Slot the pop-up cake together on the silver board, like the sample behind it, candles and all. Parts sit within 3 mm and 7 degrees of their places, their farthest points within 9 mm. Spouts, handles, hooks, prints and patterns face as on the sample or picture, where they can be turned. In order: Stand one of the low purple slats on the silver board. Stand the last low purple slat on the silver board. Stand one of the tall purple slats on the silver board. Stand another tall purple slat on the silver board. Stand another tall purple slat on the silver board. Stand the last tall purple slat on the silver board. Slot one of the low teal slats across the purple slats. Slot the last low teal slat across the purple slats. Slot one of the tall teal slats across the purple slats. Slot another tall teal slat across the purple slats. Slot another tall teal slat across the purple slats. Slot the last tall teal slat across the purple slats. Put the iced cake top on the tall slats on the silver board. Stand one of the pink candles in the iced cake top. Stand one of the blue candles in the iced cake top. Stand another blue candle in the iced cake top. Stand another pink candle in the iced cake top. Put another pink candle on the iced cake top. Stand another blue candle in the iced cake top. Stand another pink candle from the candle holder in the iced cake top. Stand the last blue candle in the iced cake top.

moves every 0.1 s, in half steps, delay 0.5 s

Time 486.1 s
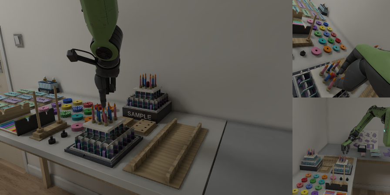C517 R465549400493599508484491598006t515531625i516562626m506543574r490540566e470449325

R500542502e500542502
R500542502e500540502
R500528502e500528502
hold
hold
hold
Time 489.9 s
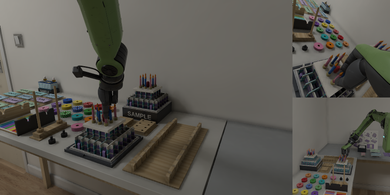C517 R467558400492599508483491598001t515534625i516557626m507543570r490541562e470458325

Rm500500502r500500501
hold
hold
R500496500
R500484500e500482502
R500468500e500466502
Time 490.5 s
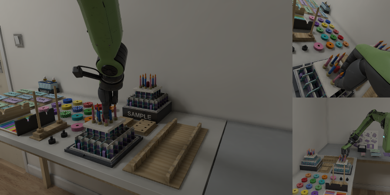C517 R467558400492599508483491598005t515532625i515561626m507543574r490540566e470458325

R498454500e500456502
R498442500e500450502
R498442500e499450504
R500446498e500452502
R499450496498502498500e500454500
R499448496e500454500
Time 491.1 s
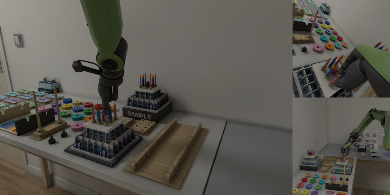C517 R467554400492599508483491598005t515532625i515561626m507543574r490540566e470455326

R499452496e500454500
R499462496e501460496
hold
hold
hold
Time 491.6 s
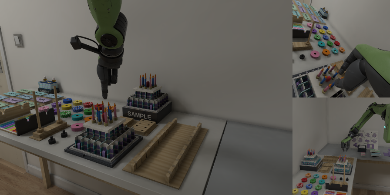C517 R467540400491599508483491598005t515532625i515561626m507543574r490540566e470442326

hold
hold
hold
R500498500
hold
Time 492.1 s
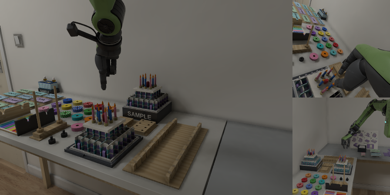C517 R467535400492599508484491598005t515532625i515561626m507543574r490540566e470434326

hold
hold
hold
hold
hold
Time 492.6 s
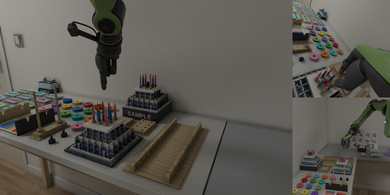C517 R467534400492599508484491598005t515532625i515561626m507543574r490540566e470434326

hold
hold
hold
hold
hold
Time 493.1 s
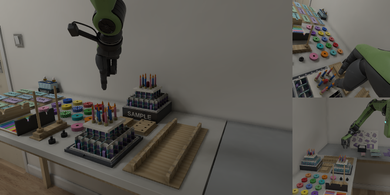C517 R467534400492599508484491598005t515532625i515561626m507543574r490540566e470434326

done
